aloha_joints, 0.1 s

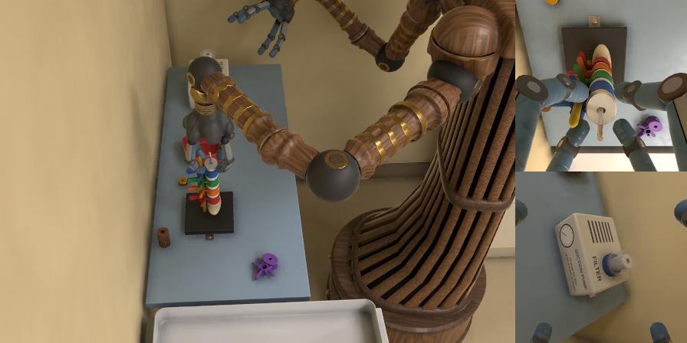R joints 80 24 -55 124 69 -88 46, 646 -328 199, 63 59 -50, 73 -66 16, 195, tips 0 -110 179, 109 0 179, 0 109 179, -109 0 179. L joints 57 88 -86 104 88 -95 101, 676 325 217, 1 1 -100, -59 -81 -2, 47, tips 0 33 178, 33 0 178, 0 -33 179, -33 1 178. Torso joints 352. Base. Camera 413 1451 1328, 9 -70 -71, -99 -12 0
[0.994, 1.539, -1.493, 1.816, 1.541, -1.657, 1.759, 0.24, 0.000, 0.033, 0.178, 0.033, 0.000, 0.178, 0.000, -0.033, 0.179, -0.033, 0.001, 0.178, 1.395, 0.411, -0.956, 2.163, 1.208, -1.528, 0.807, 1.00, 0.000, -0.110, 0.179, 0.109, 0.000, 0.179, 0.000, 0.109, 0.179, -0.109, 0.000, 0.179, 0.352, 0.000, 0.000, 0.000]

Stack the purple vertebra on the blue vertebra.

[0.994, 1.540, -1.493, 1.816, 1.541, -1.657, 1.759, 0.26, 0.000, 0.034, 0.179, 0.034, 0.000, 0.179, 0.000, -0.035, 0.179, -0.035, 0.000, 0.179, 1.396, 0.411, -0.956, 2.162, 1.208, -1.528, 0.807, 1.00, 0.000, -0.110, 0.179, 0.109, 0.000, 0.179, 0.000, 0.109, 0.179, -0.109, 0.000, 0.179, 0.352, 0.000, 0.000, 0.000]
